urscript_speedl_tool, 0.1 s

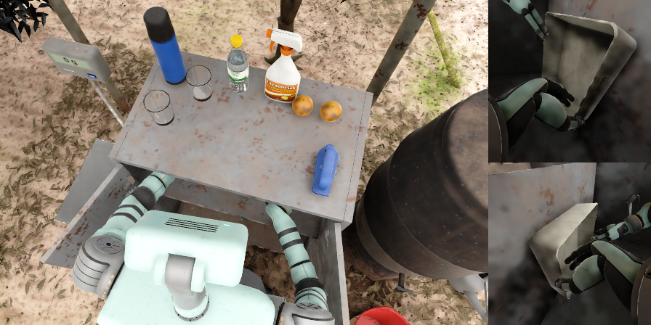R 81 1260 443, 42 69 58, -87 14 47, 31, tips 13 18 104, 18 63 105, 2 61 105. L -118 1259 601, 0 82 57, -96 -17 24, 32, tips 13 -17 104, 18 -63 105, 4 -61 105. Camera 1827, -2 92 40, 100 2 0

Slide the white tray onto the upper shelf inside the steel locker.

speedl(in_tool([-0.051, -0.050, -0.081, 0.45, 0.09, 0.15]), a=5) # right
rq_move(142) # right
set_thumb([0.000, 0.000, 0.000]) # right
set_index([-0.007, -0.012, -0.002]) # right
set_middle([0.000, 0.000, 0.000]) # right
speedl(in_tool([-0.050, -0.021, -0.097, -0.44, -0.17, -0.17]), a=5) # left
rq_move(143) # left
set_thumb([0.000, 0.000, 0.000]) # left
set_index([0.000, 0.000, 0.000]) # left
set_middle([0.000, 0.000, 0.000]) # left
